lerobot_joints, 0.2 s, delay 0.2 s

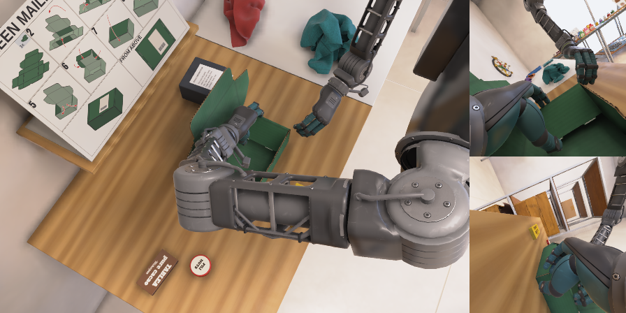R joints 53 49 -130 95 -121 -33 128, 304 -122 47, 51 41 -76, -22 91 34, 25, tips 15 27 124, 21 67 125, 4 66 125, -13 68 122. L joints 70 16 -133 71 28 25 39, 435 -37 75, -1 -34 -94, 0 94 -34, 75, tips 15 -2 124, 24 -92 125, 6 -91 125, -10 -40 66. Torso joints 552. Base. Camera 161 483 1138, 23 -36 -91, -88 -47 -4
{"right_j1.pos": 53.0, "right_j2.pos": 48.5, "right_j3.pos": -129.8, "right_j4.pos": 95.0, "right_j5.pos": -121.2, "right_j6.pos": -33.3, "right_j7.pos": 128.2, "right_grip.pos": 26, "right_thumb_x.pos": 14.9, "right_thumb_y.pos": 26.8, "right_thumb_z.pos": 124.2, "right_index_x.pos": 21.3, "right_index_y.pos": 67.1, "right_index_z.pos": 125.3, "right_middle_x.pos": 3.7, "right_middle_y.pos": 66.4, "right_middle_z.pos": 125.2, "right_ring_x.pos": -12.9, "right_ring_y.pos": 67.6, "right_ring_z.pos": 121.6, "left_j1.pos": 70.3, "left_j2.pos": 15.8, "left_j3.pos": -133.0, "left_j4.pos": 70.6, "left_j5.pos": 28.1, "left_j6.pos": 25.3, "left_j7.pos": 38.7, "left_grip.pos": 78, "left_thumb_x.pos": 15.0, "left_thumb_y.pos": -1.9, "left_thumb_z.pos": 124.5, "left_index_x.pos": 23.9, "left_index_y.pos": -91.9, "left_index_z.pos": 125.0, "left_middle_x.pos": 6.5, "left_middle_y.pos": -91.4, "left_middle_z.pos": 125.2, "left_ring_x.pos": -10.2, "left_ring_y.pos": -40.5, "left_ring_z.pos": 65.8, "t1.pos": 552.3, "forward.pos": 0.0, "left.pos": 0.0, "turn_left.pos": 0.0}

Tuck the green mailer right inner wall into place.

{"right_j1.pos": 55.3, "right_j2.pos": 41.6, "right_j3.pos": -133.2, "right_j4.pos": 82.1, "right_j5.pos": -133.8, "right_j6.pos": -46.7, "right_j7.pos": 148.6, "right_grip.pos": 26, "right_thumb_x.pos": 15.1, "right_thumb_y.pos": 27.3, "right_thumb_z.pos": 124.2, "right_index_x.pos": 21.3, "right_index_y.pos": 66.6, "right_index_z.pos": 124.9, "right_middle_x.pos": 3.8, "right_middle_y.pos": 66.2, "right_middle_z.pos": 124.6, "right_ring_x.pos": -12.1, "right_ring_y.pos": 67.1, "right_ring_z.pos": 121.9, "left_j1.pos": 70.3, "left_j2.pos": 15.3, "left_j3.pos": -134.0, "left_j4.pos": 70.4, "left_j5.pos": 28.0, "left_j6.pos": 24.3, "left_j7.pos": 39.3, "left_grip.pos": 63, "left_thumb_x.pos": 15.1, "left_thumb_y.pos": -2.1, "left_thumb_z.pos": 124.5, "left_index_x.pos": 23.0, "left_index_y.pos": -87.7, "left_index_z.pos": 125.7, "left_middle_x.pos": 6.5, "left_middle_y.pos": -83.3, "left_middle_z.pos": 126.2, "left_ring_x.pos": -10.2, "left_ring_y.pos": -40.5, "left_ring_z.pos": 65.9, "t1.pos": 552.0, "forward.pos": 0.0, "left.pos": -0.1, "turn_left.pos": 0.0}
